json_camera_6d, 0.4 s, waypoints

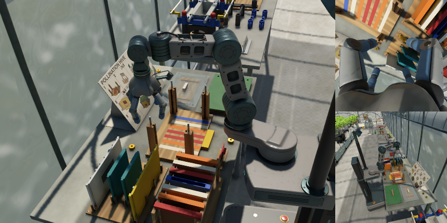R -77 -6 1271, 8 77 63, -56 56 -62, 105, tips 0 -61 158, 63 0 158, 0 63 158, -63 0 158. Base. Camera 1061, -7 -78 -62
{"arm": {"position": [-0.077, -0.006, 1.271], "rotation": [0.827, 0.302, -0.474, -0.557, 0.555, -0.617], "gripper": 0.105, "thumb": [0.000, -0.061, 0.158], "index": [0.063, 0.000, 0.158], "middle": [0.000, 0.063, 0.158], "ring": [-0.063, 0.000, 0.158]}, "base": [0.000, 0.000, 0.000]}

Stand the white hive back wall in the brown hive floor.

{"arm": {"position": [-0.154, 0.059, 1.259], "rotation": [0.677, 0.421, -0.603, -0.732, 0.468, -0.495], "gripper": 0.071, "thumb": [0.000, -0.041, 0.158], "index": [0.045, 0.000, 0.158], "middle": [0.000, 0.045, 0.158], "ring": [-0.045, 0.000, 0.158]}, "base": [0.000, 0.000, 0.000]}
